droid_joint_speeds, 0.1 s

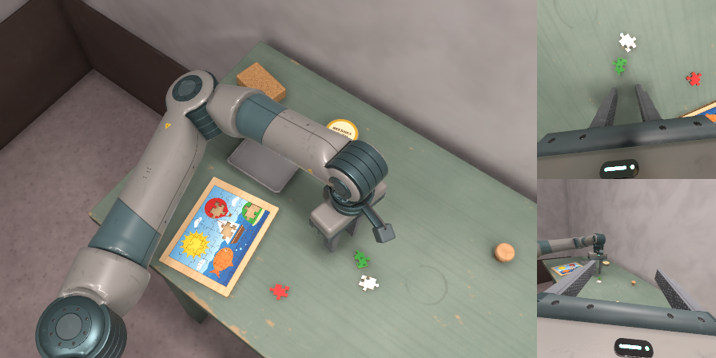R joints 73 30 -22 85 -62 75 -34, 659 -112 321, 6 100 -7, 100 -6 4, 128. L joints 91 66 -71 115 -80 108 -7, 502 394 24, -1 0 -100, -84 -54 1, 39. Torso joints 463. Camera 354 32 995, 3 46 -89, 99 -12 -3

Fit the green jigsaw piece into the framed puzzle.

[-0.01, 0.00, 0.00, 0.01, 0.00, 0.00, 0.00, 0.00, 0.15, -0.26, -0.28, -0.16, -0.02, -0.13, -0.73, 0.69, 0.005]
